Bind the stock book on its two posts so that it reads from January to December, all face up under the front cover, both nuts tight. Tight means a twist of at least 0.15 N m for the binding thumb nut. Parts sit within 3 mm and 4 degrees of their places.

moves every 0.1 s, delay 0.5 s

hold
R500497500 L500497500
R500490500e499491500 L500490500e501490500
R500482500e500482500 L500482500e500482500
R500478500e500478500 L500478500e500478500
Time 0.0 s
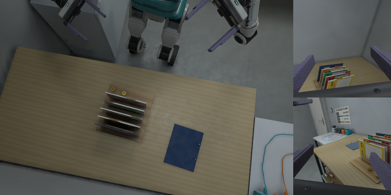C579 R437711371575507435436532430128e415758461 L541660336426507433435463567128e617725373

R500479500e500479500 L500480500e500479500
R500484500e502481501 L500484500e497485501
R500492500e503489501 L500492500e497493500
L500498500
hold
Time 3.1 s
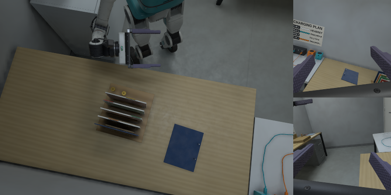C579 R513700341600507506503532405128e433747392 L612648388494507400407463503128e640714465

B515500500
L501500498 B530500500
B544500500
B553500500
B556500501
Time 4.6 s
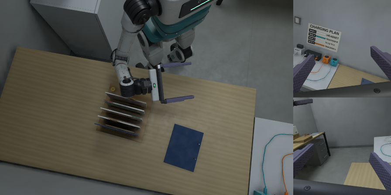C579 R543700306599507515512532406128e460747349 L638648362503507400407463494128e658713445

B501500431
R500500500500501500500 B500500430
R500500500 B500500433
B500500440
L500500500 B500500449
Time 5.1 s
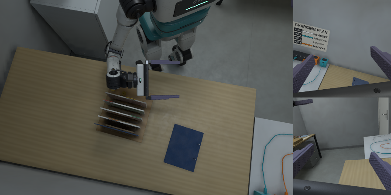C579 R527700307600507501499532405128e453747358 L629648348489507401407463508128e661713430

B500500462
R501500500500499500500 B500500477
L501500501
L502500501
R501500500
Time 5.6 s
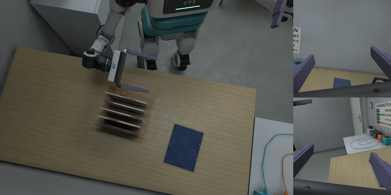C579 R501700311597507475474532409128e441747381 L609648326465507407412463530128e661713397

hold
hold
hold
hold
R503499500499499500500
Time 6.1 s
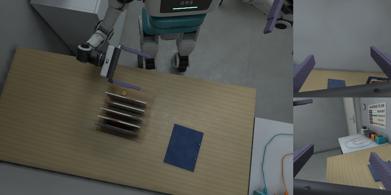C579 R495700313595507471470532410128e439747387 L604648322460507409414463535128e659713387

R506497500498497501500
R510495500497495501500e494495489
R513493500496493501500e492493486
R517492500496492502500e491491482
R519492501495491503500e490489479
R521492502494490504500e489487478
R522493502494489504500e488483476
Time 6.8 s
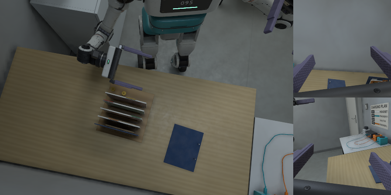C579 R497699313596507473472530409128e438746386 L604648322460507409414463535128e659713387

R522495502494489505500e486480475
R521497502494489506500e485478475
R520500502494489507500e485474475
R517503501495490508500e484471477
R513507498495492509500e483469479
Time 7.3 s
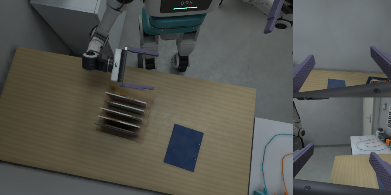C579 R507695314599511490488520403128e433741375 L604648322460507409414463535128e659713387

R509510495496493509500e482466482
R504512492497495509500e482464485
R498514489497497510500e482463490
R492516486498499510500e482463494
R486516483498501509500e482463498
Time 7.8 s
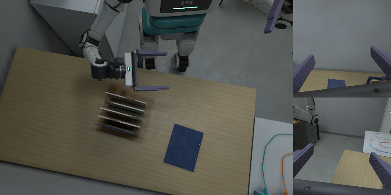C579 R518695315597524508506510401128e425728361 L604648322460507409414463535128e659713387

R480516480498503509500e483465502
R474515478498505509500e484468506
R470514477499507508500e485468508
R466513477499508507500e485471512
R463511477498509506500e486475515
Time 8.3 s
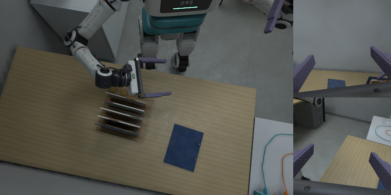C579 R517702309590541514512506401128e416708354 L604648322460507409414463535128e659713387

R462510479498509505500e488479515
R462508481499509504500e490483515
R463507483499509503500e491486515
R464506486499509502500e491486516
R467504489499508502500e493489513
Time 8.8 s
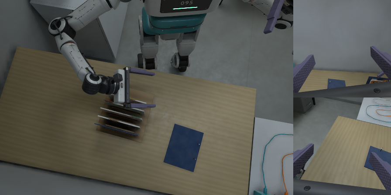C579 R502710297584554503500504400128e408691357 L604648322460507409414463535128e659713387

R471503490499507501500e494492512
R476504493499506501500e495495511
R481503495499505501500e496496507
R487501497
R493501498500502500500
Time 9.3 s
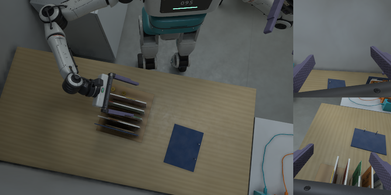C579 R481714287580559487483502401128e402681365 L604648322460507409414463535128e659713387

R497501499
hold
hold
R500501500500500500460
R500503500500500500460
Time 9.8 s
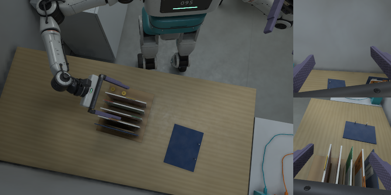C579 R470715284578559480475500403128e400678370 L604648322460507409414463535128e659713387

R500506500500500500460
R500509500
R500511500500500500460
R500511501500500500460
R500511501500500500460
R500511500500500501460
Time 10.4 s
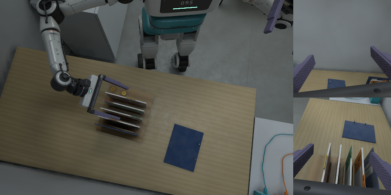C579 R470716284578559479474500403127e400679371 L604648322460507409414463535128e659713387

R500511500
R500511500500500500461
R500511500
R500512500
R500515500
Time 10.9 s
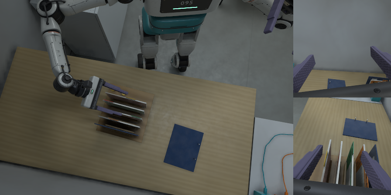C579 R470721284578559479474500403087e400680371 L604648322460507409414463535128e659713387

R500519500
R499525500
R499529500499500500500
R500530500
R501528500
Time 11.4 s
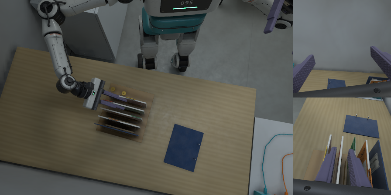C579 R470728284578560479474500403026e400681371 L604648322460507409414463535128e659713387

R500521500
R499513500
R500506500
hold
hold
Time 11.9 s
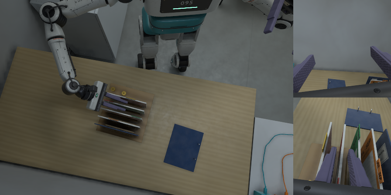C579 R470741284578559479474500403026e401684370 L604648322460507409414463535128e659713387

R500500500500500500474
hold
hold
hold
hold
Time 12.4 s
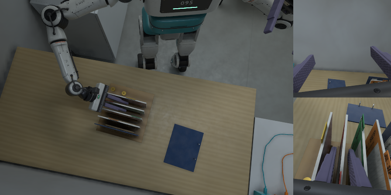C579 R470748284578560479474499403026e401686368 L604648322460507409414463535128e659713387

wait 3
R500495500
R501489499
R505481498
R511477497e500491497
R522477494
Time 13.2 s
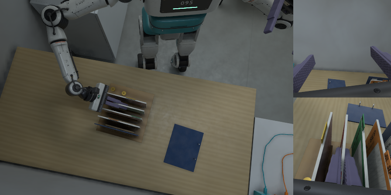C579 R470748284578559479474500403005e401686368 L604648322460507409414463535128e659713387

R534480491
R544487488
R549491487
R550493487
R549493487500501499500
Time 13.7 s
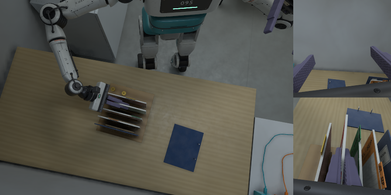C579 R473740283577560479474500403005e401683368 L604648322460507409414463535128e659713387

R543493487501504497500
R536493488503506495500
R528493489504509492500
R522494488505511490500
R518495488505512489500
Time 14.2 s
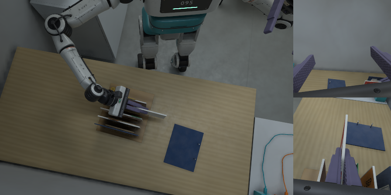C579 R498734277578560479474500403005e407683356 L604648322460507409414463535128e659713387

R517494486505512489500e505500494
R517494485506512489500e506499493
R516494484506513489500e507502493
R515496484506513489500
R514496483506513489500
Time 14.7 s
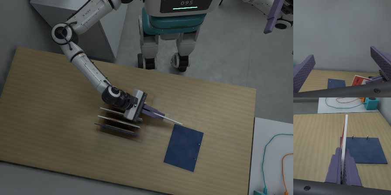C579 R515730270581551471461511409005e414685347 L604648322460507409414463535128e659713387

R514497482506513489500
R514497482506513488500
R514498482506513488500
R513500482506513489500
R513501481506513489500
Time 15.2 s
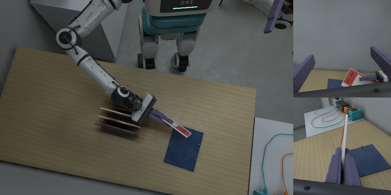C579 R524728261582538456445530423005e417686344 L604648322460507409414463535128e659713387

R512504481506513489500
R511506482506513489500
R510507483506513489500
R509509484506513489500
R509511485506513489500e521511490
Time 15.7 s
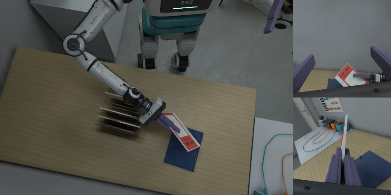C579 R532727251576527441437551442005e424686337 L604648322460507409414463535128e659713387

R507513486506513488500
R506515487506513489500
R505517489506513489500
R504518491506513489500
R502519492506512489500
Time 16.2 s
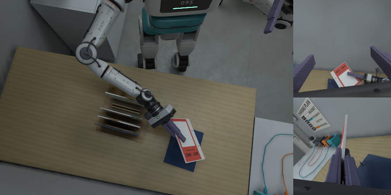C579 R538731242564519426438570465005e435690331 L604648322460507409414463535128e659713387

R501519493506512489500
R500521494506513488500
R500522496506512489500
R499523498505510491500
R499521498504508493500e516513502
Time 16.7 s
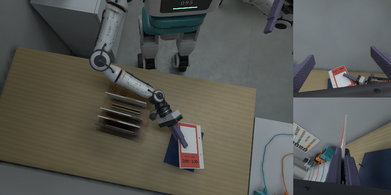C579 R541740235548517414449585488005e447700328 L604648322460507409414463535128e659713387

R500517499502505496500
R500511499501502498500
R500506500
hold
hold
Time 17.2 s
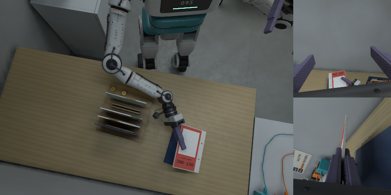C579 R541753233532519407466594507005e457712329 L604648322460507409414463535128e659713387

hold
hold
R499501500500501500500
R498502501
R498505501
R497507501
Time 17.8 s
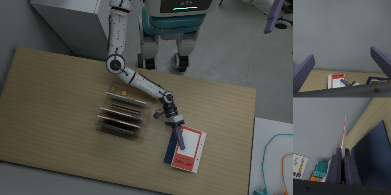C579 R541757232530519407469594510005e461715330 L604648322460507409414463535128e659713387

R498507500
R499507500
R500506500
R500504501
hold
R501502500
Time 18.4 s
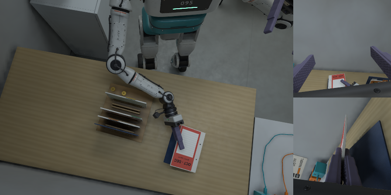C579 R540759233529519406469594510005e461716331 L604648322460507409414463535128e659713387

hold
hold
R501501500500500501540
R501501500500500501540
R501501500501500501540
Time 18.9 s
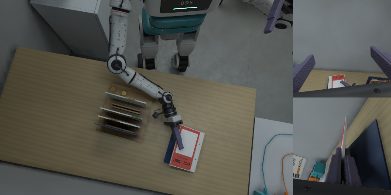C579 R539761233529519406469595510005e461717331 L604648322460507409414463535128e659713387

R500501500501500501540
R499499499500500501540
R499499499499500500540
R500499500500500500540
R500500500500500500527
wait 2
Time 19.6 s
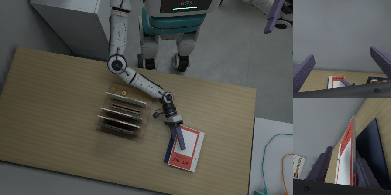C579 R540762233529520406469594510045e462717331 L604648322460507409414463535128e659713387

hold
hold
R496499500500502500500
R490500499500505500500
R480500497500509500500
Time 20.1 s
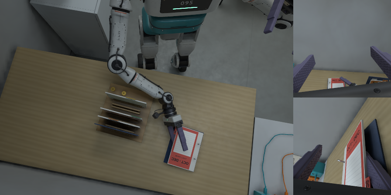C579 R539762233529519406469594510091e462718332 L604648322460507409414463535128e659713387

R473500495500511500503
R471497495500512501500e498498500
R473492496499511502489e496495498
R483481498498504505500
R494473501497496508479
R502466502495491509500
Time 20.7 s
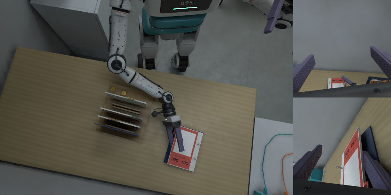C579 R533762232520519404470595513091e461718332 L604648322460507409414463535128e659713387

R506466504495488510490
R506466505495486511500
R504466505495486512489
R502468506495487511500e476471499
R500469507496487511490e474470502
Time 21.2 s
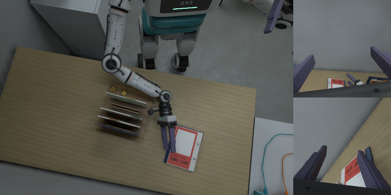C579 R524752231512517402462592511070e456714331 L604648322460507409414463535128e659713387

R497470507496486511500e473472505
R494471508495486510491e473473508
R491472509495487510500e474474510
R488474510496487511496
R485477511496487511500
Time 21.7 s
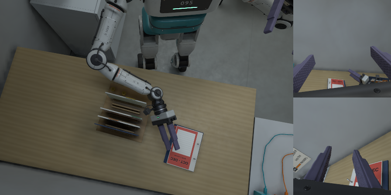C579 R526734234533513406444582491040e443702330 L604648322460507409414463535128e659713387

R483479512495486511500
R480481513495486511500
R477484513496486511500
R476487513496486511500
R474491513495487510500
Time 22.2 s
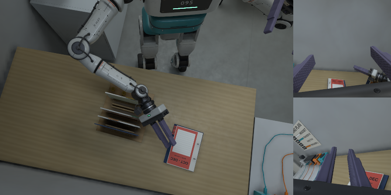C579 R522719239553514416433568469026e428687334 L604648322460507409414463535128e659713387

R473494513495487510500
R472497513496487511500
R473499513496487511500
R473501513496487510500
R473503513495486510500
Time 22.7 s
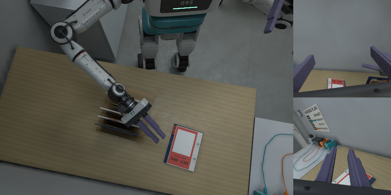C579 R510710246569520431432550446026e415679346 L604648322459507409414463535128e659713387

R472505513495486511500
R472508512496487511500
R472510512496487511500
R472513512496487511500
R472514511496487511500
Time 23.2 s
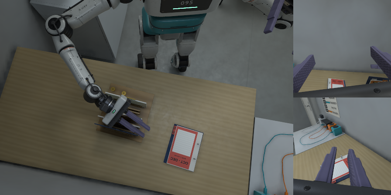C579 R494709253579530447439531427026e408684355 L604648322460507409414463535128e659713387

R474517511496487511500
R476519510496487510500
R478523509496489509500
R480525507497491508500
R486522505499494505500
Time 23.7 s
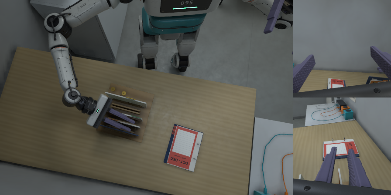C579 R478714260583543464455513412026e406684357 L604648322460507409414463535128e659713387

R493517502
R497509501
hold
hold
hold
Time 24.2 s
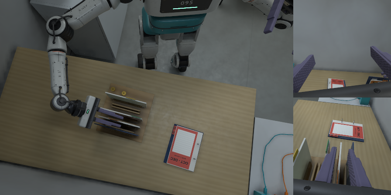C579 R466726264581554477473500404026e408685355 L604648322460507409414463535128e659713387

R500505500
R500511500
R500520500499500500500
R500527500e502505498
R500530500e503507497
R500528499500500501500
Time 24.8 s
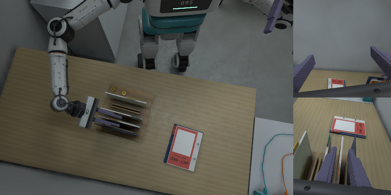C579 R465729265581555478474500404026e409686354 L604648322460507409414463535128e659713387

R500523500
R500514500
R500507500
R500502500
hold
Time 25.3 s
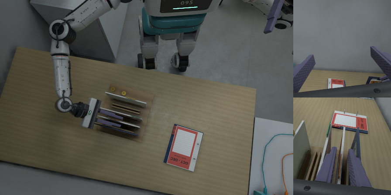C579 R465740265581555478474499404026e410689354 L604648322460507409414463535128e659713387

R500500500500500500474
hold
hold
hold
hold
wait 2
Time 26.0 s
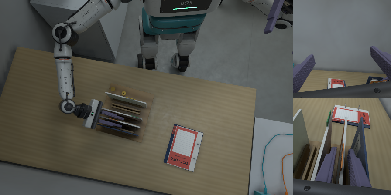C579 R465748265580555478474499403026e411692353 L604648322460507409414463535128e659713387

hold
R500495500
R501489500
R504481499
R510476497
R521475494
R533478491
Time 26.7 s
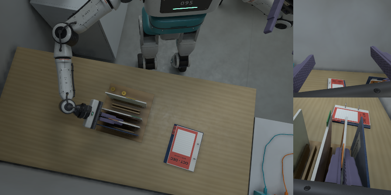C579 R465747265580555478474500403005e411692353 L604648322460507409414463535128e659713387

R542483489
R548487488
R550488487
R549487486e519494478
R546485487e520492478
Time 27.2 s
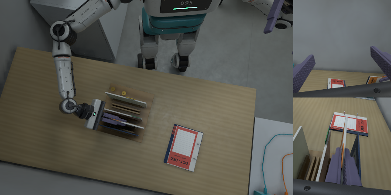C579 R472737263580556478474500403005e410689352 L604648322460507409414463535128e659713387

R543481488e519490481
R537476488500501499500
R532472488500502498500
R528474487502504496500
R525479487503507494500
